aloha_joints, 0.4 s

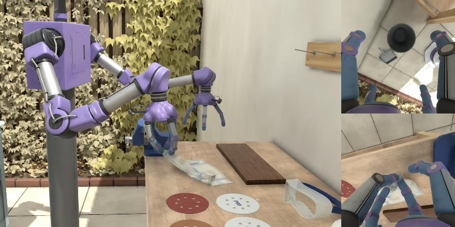R joints 24 28 100 96 -158 31, 584 -424 955, 12 -4 -99, 74 67 6, 1, tips 0 -11 180, 47 0 179, 1 9 178, -47 0 179. L joints 49 0 55 47 -131 137, 737 258 892, 0 0 -100, 0 -100 0, 195, tips 0 110 179, 110 0 179, 0 -110 179, -110 0 179. Camera 717 -1598 1354, -9 97 -22, 99 10 3
[0.851, 0.000, 0.962, 0.829, -2.282, 2.399, 1.00, 0.000, 0.110, 0.179, 0.110, 0.000, 0.179, 0.000, -0.110, 0.179, -0.110, 0.000, 0.179, 0.416, 0.483, 1.751, 1.672, -2.756, 0.541, 0.00, 0.000, -0.011, 0.180, 0.047, 0.000, 0.179, 0.001, 0.009, 0.178, -0.047, 0.000, 0.179]

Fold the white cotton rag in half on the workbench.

[0.851, 0.000, 0.963, 0.828, -2.282, 2.399, 1.00, 0.000, 0.110, 0.179, 0.110, 0.000, 0.179, 0.000, -0.110, 0.179, -0.110, 0.000, 0.179, 0.337, 0.567, 1.772, 1.821, -2.785, 0.690, 0.00, 0.000, -0.010, 0.179, 0.047, 0.000, 0.179, 0.000, 0.005, 0.175, -0.047, 0.000, 0.179]
